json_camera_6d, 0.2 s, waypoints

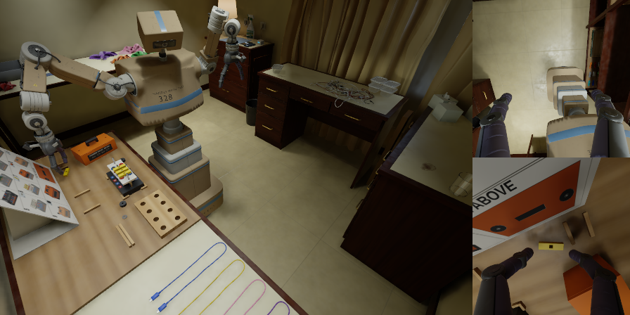R -772 37 1029, -2 77 63, -30 -61 73, 58, tips 0 -38 146, 0 37 147. L -22 -384 1160, -2 77 64, -72 43 -55, 126, tips 0 75 146, 0 -74 147. Base. Camera 1556, 2 -77 -64
{"right": {"position": [-0.772, 0.037, 1.029], "rotation": [-0.955, 0.172, -0.241, -0.295, -0.611, 0.735], "gripper": 0.058, "thumb": [0.000, -0.038, 0.146], "index": [0.000, 0.037, 0.147]}, "left": {"position": [-0.022, -0.384, 1.160], "rotation": [0.697, 0.469, -0.542, -0.717, 0.433, -0.547], "gripper": 0.126, "thumb": [0.000, 0.075, 0.146], "index": [0.000, -0.074, 0.147]}, "base": [0.000, 0.000, 0.000]}

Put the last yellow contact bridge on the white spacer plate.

{"right": {"position": [-0.773, 0.053, 1.040], "rotation": [-0.956, 0.171, -0.239, -0.293, -0.611, 0.735], "gripper": 0.058, "thumb": [0.000, -0.038, 0.146], "index": [0.000, 0.037, 0.147]}, "left": {"position": [-0.021, -0.384, 1.161], "rotation": [0.697, 0.469, -0.542, -0.717, 0.432, -0.547], "gripper": 0.126, "thumb": [0.000, 0.075, 0.146], "index": [0.000, -0.074, 0.147]}, "base": [0.000, 0.000, 0.000]}
